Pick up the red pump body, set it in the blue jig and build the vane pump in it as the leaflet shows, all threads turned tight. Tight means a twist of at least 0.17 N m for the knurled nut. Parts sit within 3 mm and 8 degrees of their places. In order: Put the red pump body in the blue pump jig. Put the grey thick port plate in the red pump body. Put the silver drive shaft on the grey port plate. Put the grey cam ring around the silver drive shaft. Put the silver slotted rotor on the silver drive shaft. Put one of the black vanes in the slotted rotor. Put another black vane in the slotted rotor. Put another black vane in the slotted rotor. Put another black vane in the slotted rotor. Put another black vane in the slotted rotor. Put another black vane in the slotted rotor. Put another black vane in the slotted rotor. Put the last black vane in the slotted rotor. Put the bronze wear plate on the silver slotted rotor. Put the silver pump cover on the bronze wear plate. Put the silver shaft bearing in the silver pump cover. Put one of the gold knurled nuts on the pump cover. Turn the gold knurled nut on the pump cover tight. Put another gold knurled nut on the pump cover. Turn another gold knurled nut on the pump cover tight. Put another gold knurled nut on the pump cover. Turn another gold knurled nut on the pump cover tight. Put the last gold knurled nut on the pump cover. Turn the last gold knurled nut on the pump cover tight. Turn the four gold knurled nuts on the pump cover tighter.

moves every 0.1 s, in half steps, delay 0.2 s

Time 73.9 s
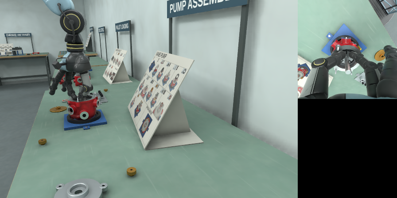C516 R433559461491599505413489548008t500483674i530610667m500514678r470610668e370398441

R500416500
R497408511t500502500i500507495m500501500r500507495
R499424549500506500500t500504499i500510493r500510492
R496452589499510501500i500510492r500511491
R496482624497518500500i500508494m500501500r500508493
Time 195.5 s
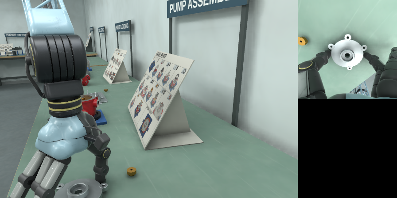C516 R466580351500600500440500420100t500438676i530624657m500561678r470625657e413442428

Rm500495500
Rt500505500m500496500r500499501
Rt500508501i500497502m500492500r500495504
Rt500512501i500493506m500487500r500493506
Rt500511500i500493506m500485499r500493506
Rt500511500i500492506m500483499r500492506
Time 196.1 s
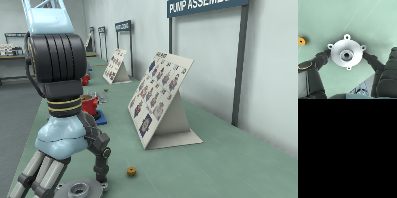C516 R466580351500600500440500420095t500437676i530624658m500555678r470623658e412442428

Rt500511500i500492506r500492506
R500498500i500492506r500492506
R500492500i500492505r500492505
R500482500i500492505r500492505
R500474500i500493504r500492505
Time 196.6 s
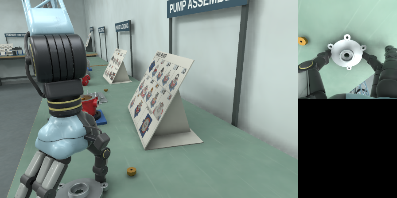C516 R466580351500600500440500420092t500439676i530612667m500555678r470612667e412442428

R500472500i500493504r500492505
R500480500
R500488500i500495503r500497501
hold
Ri500497501r500499500
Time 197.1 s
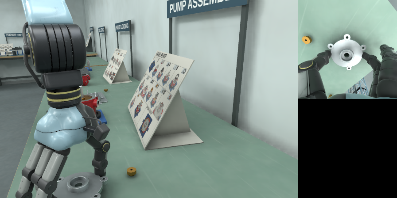C516 R466576351500600500440500420092t500439676i530601674m500554678r470600674e411440428

Ri500499500r500497501
R498486504500498500500
R497466511500496500500i500497501r500496502
R490442533500488500500e478458533
R481428565500472500500
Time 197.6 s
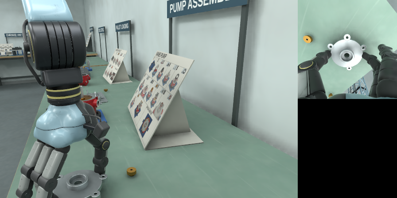C516 R466574351500600500441500419092t500439676i530598675m500555678r470597675e411439429

R473424596500454500500
R468428617501436501500
R464438628501426501500
R464448634501422501500
R463454635501422501500
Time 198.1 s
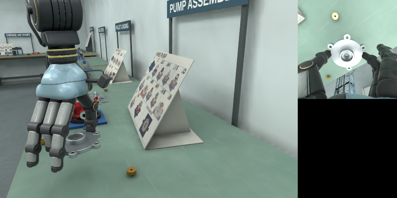C516 R461557372501600500474500403092t500439676i530595676m500554678r470595677e400422440

R463458635501424501500
R462462638501424501500
R461466639501424501500
R462468638501422501500
R462472638501422501500
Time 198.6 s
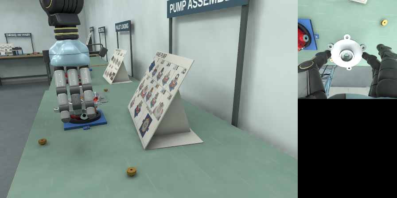C516 R452547406501600501540500409092t500439676i530595676m500554678r470595677e379403452

R462474641503424500500
R462478641503424500500
R462482638503430500500
R464486634501438501500
R468492617501456501500
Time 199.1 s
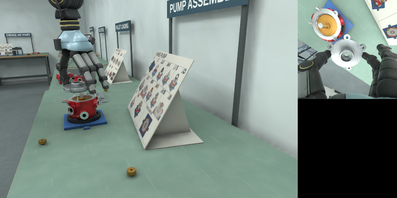C516 R442540441501600502589500455092t500439676i530595676m500554678r470595677e361393458

R475502589501474501500
R486508556503490500500
R493510528
R497508508
hold
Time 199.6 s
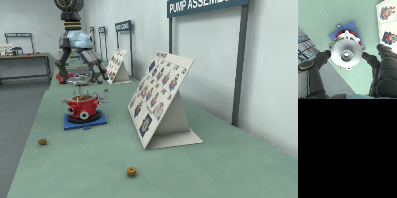C516 R436541465500600502598500482092t500439676i530595676m500554678r470595677e353390463

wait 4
R500498500
hold
hold
R500506500499500499500
R500516500499500496500
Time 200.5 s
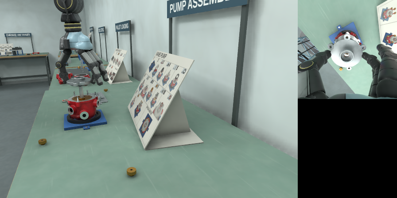C516 R436542465500600503598500481092t500439676i530595676m500554678r470595677e354390464

R500530500
R501536501
R500540500
R500538500
R500530500
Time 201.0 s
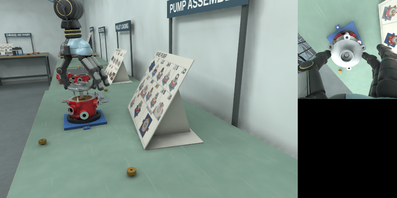C516 R436548465502600502598499481092t500439676i530595676m500554678r470595677e357392465

R500524500
R500520500
R499518499
R500512500
hold
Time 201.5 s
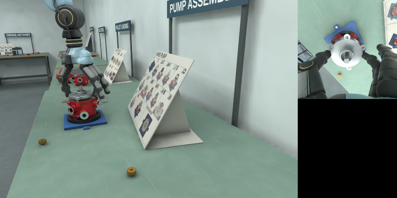C516 R436556465502600502598499481092t500439676i530595676m500554678r470595677e363395466

R500498500
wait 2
R500500500t500506500m500492500
Rt500501500m500500501
Rt500499500m500501500
R500498500
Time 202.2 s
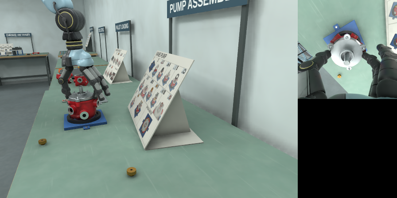C516 R436557465502600502598499481092t500439676i530595676m500555678r470595677e365396466

Rt500499500m500500499
Rt500499501m500501500
Rt500497501m500502500
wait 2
Rt500495500i500515492m500504500r500515492
Rt500494499i500517491m500507500r500520488
R500496500t500491499i500528482m500498500r500528481
R500478500t500497499m500492500
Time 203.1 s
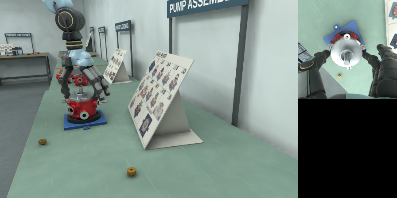C516 R436557465502600502598499481101t500434677i530597675m500558678r470597676e365396466

R495460507t500502500m500489500
R477460531500502500500t500506500m500489500
R455476561500506500500t500509499m500489496
R438496593499516501500t500511500m500489491
R426508609500522503500t500512499m500489486
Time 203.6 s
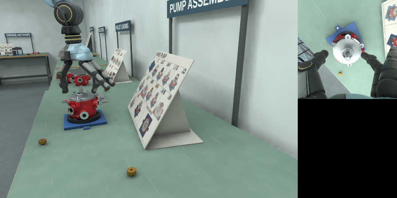C516 R435551467502600503598498481099t500430676i530622659m500552678r470624657e359393466

R420520617500526503500t500512500m500490486
R418524616500528503500t500511500m500496493
R420530614500528503500t500510499m500496495
R421534613501528501500t500510494m500497498
R423542612501528501500t500511489
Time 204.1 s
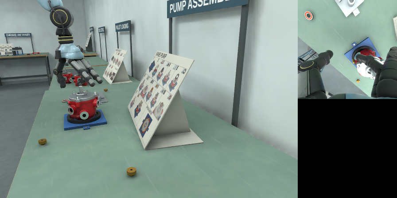C516 R417553494502600501593499462066t500445676i530622659m500535662r470625657e349391477

R424550610501528501500t500511485
R428560605500526503500t500511487
R435568593501522501500t500506496i500502498m500497499r500499500
R452566567501516501500t500500504i500499500m500493497r500496504
R472558541t500496502i500502498m500500499r500501500
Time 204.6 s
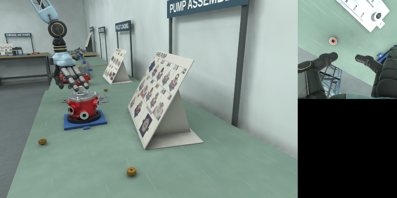C516 R398565522501600500580499441047t500462662i530622659m500532660r470625657e346395496

R489540518t500500497m500502501
R497522505503502500500t500502496
Rt500502499i500503497m500497500r500499500
Rt500499499i500504496m500501500r500501499
R501500499m500500499
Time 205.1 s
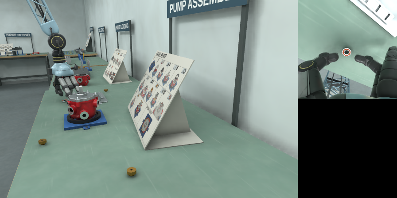C516 R391577532500600500576500434044t500464659i530621660m500531660r470624658e349402508

Rt500502498i500503497m500502500
Rr500504496
Rr500503497
Ri500503497
Ri500503497r500504496
Ri500503497
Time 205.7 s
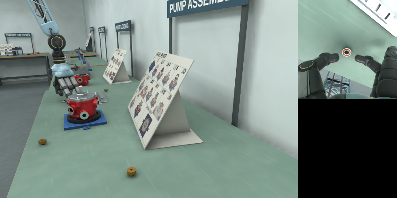C516 R391577532500600500575500434042t500466658i530618663m500531660r470622659e350402508

R500508500i500503497
R500524500i500504496
R500534500i500505496
R500532500i500506495
R500520500
R500510497i500505496
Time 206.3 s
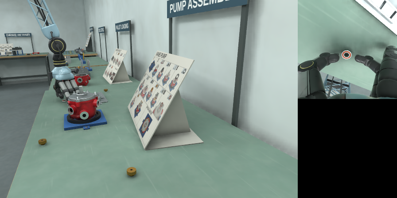C516 R391582532500600500575500434042t500466658i530617664m500531660r470622659e353405510

Ri500505496
Ri500505496
Ri500504497
R499500501500498500500t500503500m500499500r500502498
Rt500506500m500496500
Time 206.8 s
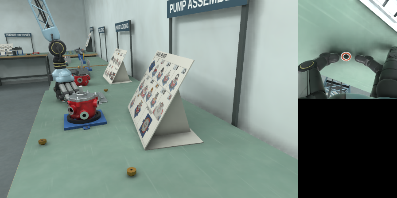C516 R391584532500600500575500434042t500466658i530623659m500531660r470622659e355407511

R500500500500498500500
Rt500505500m500496500r500503497
Rm500496500
R500498500500502500500t500503500m500496500
Rm500496501
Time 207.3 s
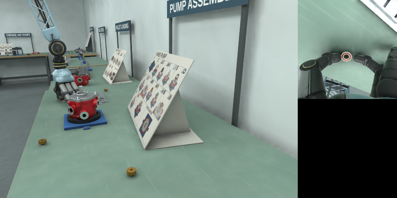C516 R391584532500600500576500435032t500471658i530624658m500527660r470621660e355407511

Rt500503500m500496501
Rt500503500m500495500
Rt500501500m500495500
Rt500500499m500497498
Rt500502498i500498501m500495497r500501499
Ri500496503r500499500
R500498500t500504499i500496503m500495499r500499501
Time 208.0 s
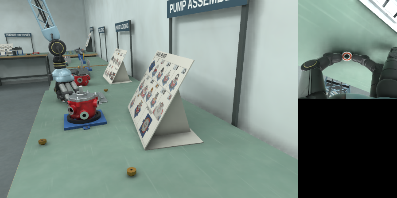C516 R391584532500600500575500434024t500474658i530624658m500521661r470621661e355406511

R500494500i500499501
R500490500r500501499
R500490500t500505498i500502498m500494497r500499500
R500488500i500499500m500492497r500498502
R500488500t500506497i500498502m500491496r500495504
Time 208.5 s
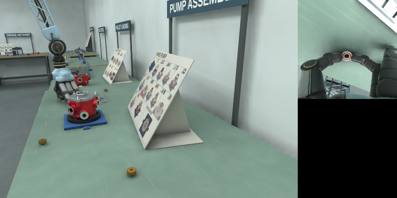C516 R391583532500600500576500434023t500474658i530616664m500521660r470618663e354406510

R500490500i500493505r500492505
Rt500507497i500492505m500490495r500494504
hold
Rt500508496i500494504m500488494r500493504
Ri500492504m500487494r500492505
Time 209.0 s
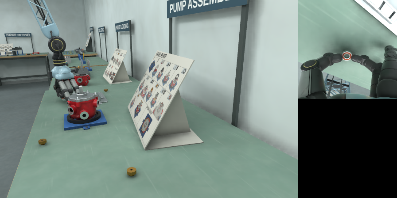C516 R391581532500600500576500434023t500475658i530611668m500521661r470610669e353404509

R502488496i500492505r500492505
R505466493500498500500i500494503r500493504
R516438475500494500500i500494503r500496502
R531418454500486500500
R549412429499480499500r500498501
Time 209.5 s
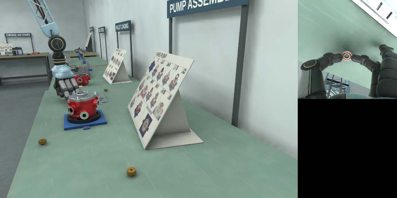C516 R391578531500600500576500435023t500475658i530600674m500521661r470601674e351403507

R559418413499476499500
R566430403497476500500i500498501r500497501
R569440398497474500500
R572446395497474500500
R574452394499474499500r500498500
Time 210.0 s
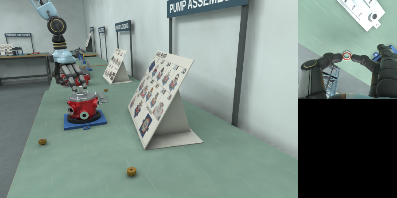C516 R403558514501600501586499448023t500475658i530596676m500521661r470597675e345392487

R577458391499476499500
R577466391499476499500
R575470392496476498500
R573478392496478498500
R566488406499482499500
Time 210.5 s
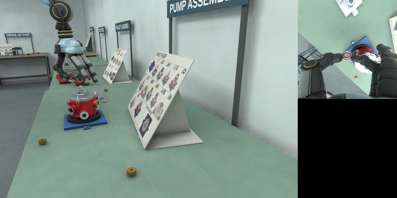C516 R422546487502600501595499469023t500475658i530595677m500521661r470594676e347389472

R551498428499490499500
R531508456
R512512481
R503510495
hold
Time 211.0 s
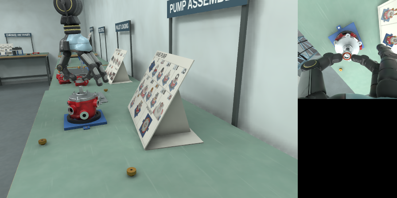C516 R436544466502600500598498482023t500475658i530595677m500521661r470594676e354391466

hold
hold
hold
hold
hold
hold
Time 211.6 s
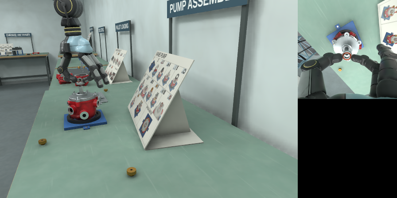C516 R436545465503600500598497481023t500475658i530595677m500521661r470594676e355391466

R499510499
R499522499501500501500
R500536500
R501544499
R500540500
R499528501
R500512500
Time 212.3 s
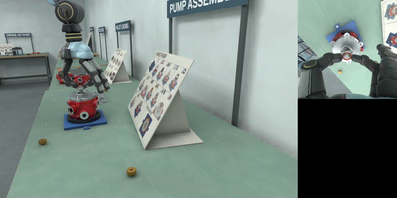C516 R436552465502600500598498481023t500475658i530595677m500521661r470594676e360394467

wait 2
R500500500
hold
Rt500504498m500493497
Rt500501500m500499500
Rt500499500m500501500
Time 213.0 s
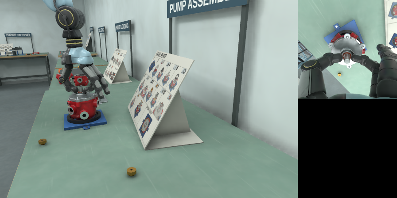C516 R436555465502600500598498481023t500475658i530595677m500521661r470594676e363395467

hold
Rt500498500m500502500
Rt500496500i500511494m500505500r500512495
Ri500517491m500505500r500520489
Rt500498500i500519489r500517490
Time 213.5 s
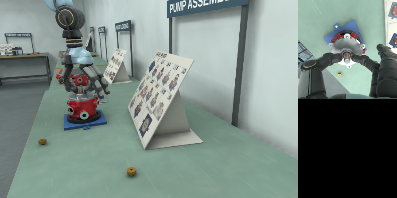C516 R436555465502600500598498481024t500474658i530595677m500521661r470594676e363395467

Ri500516489r500516489
Ri500512491m500501499r500512491
Ri500510492r500511492
Ri500507494
hold
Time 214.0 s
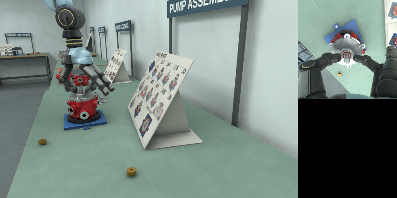C516 R436555465502600500598498481032t500471658i530617663m500526661r470618662e363395467

Rr500501499
hold
R500498500
R500488500
R500476500
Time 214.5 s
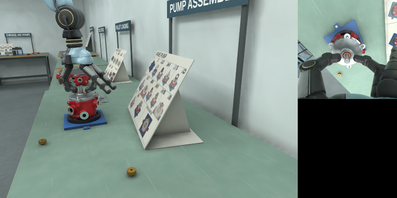C516 R436555465502600500598498481032t500471658i530624657m500527660r470624657e363395467

R500468500
R500470500
R500482500
hold
hold
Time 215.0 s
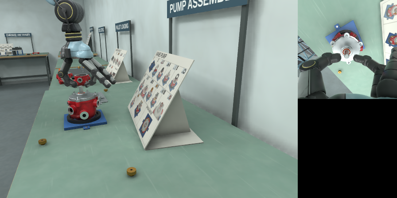C516 R436549465502600500598498481032t500471658i530624657m500527660r470625657e359393467

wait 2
Rt500498503m500502503
Rt500486512m500516513
Rt500464520m500539520
Rt500445516m500549516
Rt500451507m500543506
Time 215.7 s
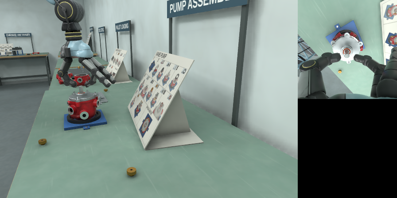C516 R436549465502600500598498481039t500468662i530624657m500531664r470625657e359393467

Rm500525499
Rt500485496m500515497
Rt500494498
Rt500497499
R499490496t500502500m500496500
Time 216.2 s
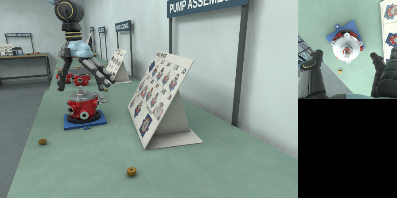C516 R436549465502600500598498481152t500410677i530624657m500586679r470625657e359393467

R495474488t500506500m500491500
R484472461500494500500t500509500m500489500
R470486422499486501500t500510500m500489500
R461510387499478501500t500510500m500490500
R456526373499472501500t500508500m500489500
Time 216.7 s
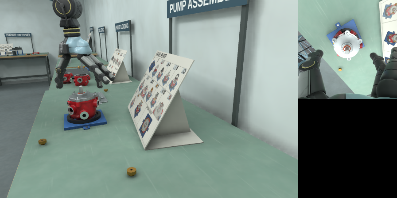C516 R435545462502600500599498483144t500414676i530624657m500581678r470625657e355391465

R453540373499470501500t500507500m500489500
R456550379499470501500t500506499m500489500
R461560387499470501500t500507499m500489500
R463568399499472501500t500508499m500489500
R467576412497474503500t500508500m500488500
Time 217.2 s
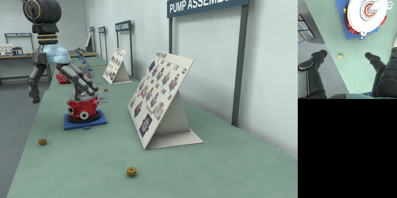C516 R424552433501600501600499507116t500426677i530624657m500565678r470625657e356391452

R477574438499482501500t500509500m500488500
R488564462499488501500t500509500m500488500
R494542484t500510500m500489500
R497524494t500510500m500488500
Rt500510500m500488500
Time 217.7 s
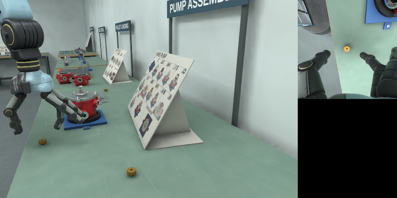C516 R417570414499600501597500526088t500437676i530624657m500548678r470625657e369398437

R500502500t500509500m500488500
Rt500510500m500495500
R500500500t500511500m500495500
Rt500512500m500496500
Rt500512500
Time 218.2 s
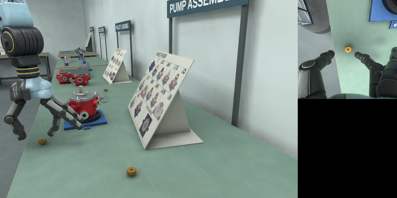C516 R416573413499600500596500527059t500450676i530624657m500532678r470625657e372400436

Rt500512500
Rt500501499m500497499
Rt500504499i500497502m500492498r500497502
Rt500503500i500501500m500499500r500501500
Rt500505500m500502500r500501499
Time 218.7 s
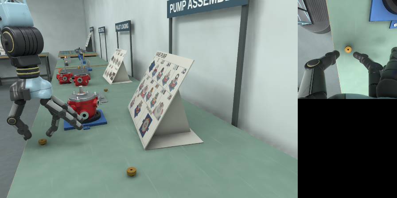C516 R416573413499600500596500526040t500465676i530624657m500528678r470625657e372400436

Rt500504500m500504501
Rt500502500i500501500m500499500r500501500
Rt500505499i500495504m500491498r500495504
Rt500502500i500499500m500501500r500500501
Ri500501499
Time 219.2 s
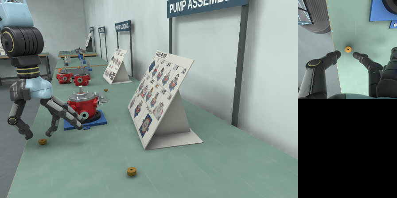C516 R416573413499600500596500526035t500468676i530625656m500527678r470625656e372400436

Ri500505496
hold
Ri500503497
R500506503
R501520510
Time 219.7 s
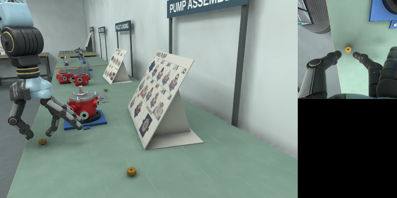C516 R416573413499600500596500526034t500470676i530623658m500527678r470624657e372400436

R501530513
R501532510
R500524503
hold
hold
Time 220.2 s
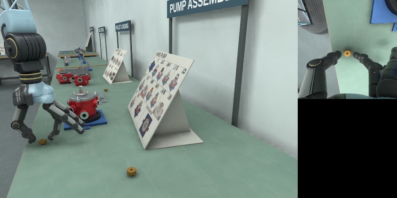C516 R416578415499600500596501526034t500470676i530624657m500527678r470624657e376403436

hold
hold
hold
R500500500499498499500t500504500m500496500
hold
R500500500500500500500t500504500m500496500
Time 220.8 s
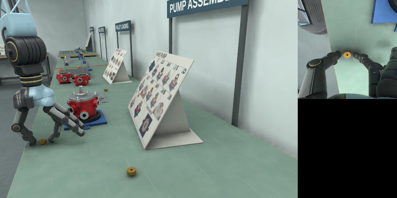C516 R416580415499600500596500526034t500470676i530624657m500527678r470624657e377403435

Rt500504500m500496500
Rt500504500m500496500
Rt500504500m500496500
Rt500504500m500496500
Rt500501500m500499500
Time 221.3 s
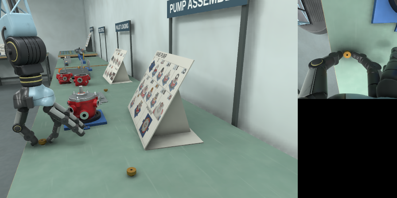C516 R416580415500600500596500527023t500475676i530624657m500522678r470624657e377403435

Rt500503499i500497503m500495498r500497503
Rt500504498i500493506m500493497r500493506
Rt500505498m500492497
R500494500i500492506m500493498r500492506
R500488500i500492506r500492506
